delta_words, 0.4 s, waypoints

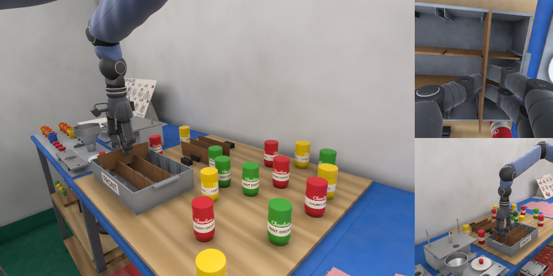R -292 284 779, -5 100 5, -68 -7 73, 0, tips 0 -11 176, 15 10 177, -15 9 178. Base. Camera 388, -2 32 95, 100 5 0

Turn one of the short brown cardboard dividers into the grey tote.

R down 29 near 1 tipaway 0 open 1t500514493i500490495m500488495 B500500500
